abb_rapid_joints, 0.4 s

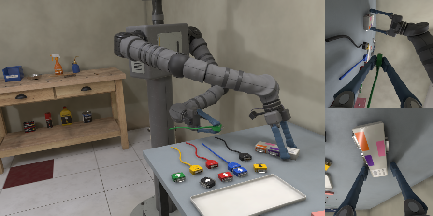R joints 79 5 -98 37 -118 65 -169, 780 -85 23, 37 5 -93, -14 99 0, 74. L joints 45 -4 -99 84 -13 -103 40, 529 -187 87, 98 -17 0, 0 0 100, 14. Camera 1143 -1040 492, -70 65 -29, 69 72 -6
T_ROB_R: MoveAbsJ [78.6,5.2,-98.5,36.8,-117.8,65.0,-168.9], vmax, fine, tool0;
T_ROB_R: g_MoveTo 73.6;
T_ROB_L: MoveAbsJ [44.9,-4.3,-99.4,84.0,-12.8,-103.2,39.9], vmax, fine, tool0;
T_ROB_L: g_MoveTo 13.6;

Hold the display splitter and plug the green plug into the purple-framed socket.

T_ROB_R: MoveAbsJ [78.3,5.1,-98.5,36.6,-117.9,64.6,-168.7], vmax, fine, tool0;
T_ROB_R: g_MoveTo 33.6;
T_ROB_L: MoveAbsJ [44.9,-4.3,-99.4,84.0,-12.8,-103.1,39.9], vmax, fine, tool0;
T_ROB_L: g_MoveTo 0.0;
